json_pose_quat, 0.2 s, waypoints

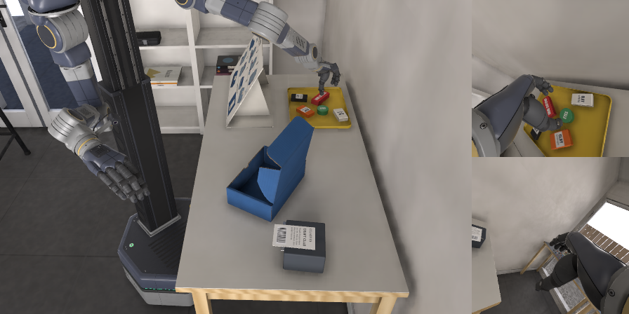R 501 -290 1110, 58 7 -81, 81 11 58, 88, tips 15 -5 125, 21 98 126, 4 98 125, -12 99 122, -28 99 105. L 339 627 938, 0 13 -99, 6 -99 -13, 63, tips 15 -8 125, 24 -85 125, 6 -86 125, -10 -40 66, -22 -39 60. Base. Camera 1172 -515 1768, -60 47 -65, 65 76 -5
{"right": {"position": [0.501, -0.290, 1.110], "rotation": [0.203, 0.628, 0.716, 0.226], "gripper": 0.088, "thumb": [0.015, -0.005, 0.125], "index": [0.021, 0.098, 0.126], "middle": [0.004, 0.098, 0.125], "ring": [-0.012, 0.099, 0.122], "little": [-0.028, 0.099, 0.105]}, "left": {"position": [0.339, 0.627, 0.938], "rotation": [0.066, -0.997, -0.030, 0.000], "gripper": 0.063, "thumb": [0.015, -0.008, 0.125], "index": [0.024, -0.085, 0.125], "middle": [0.006, -0.086, 0.125], "ring": [-0.010, -0.040, 0.066], "little": [-0.022, -0.039, 0.060]}, "base": [0.000, 0.000, 0.000]}

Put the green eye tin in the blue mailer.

{"left": {"position": [0.326, 0.639, 0.904], "rotation": [0.067, -0.997, -0.028, 0.001], "thumb": [0.015, -0.008, 0.124], "middle": [0.007, -0.085, 0.125], "little": [-0.021, -0.039, 0.059]}}
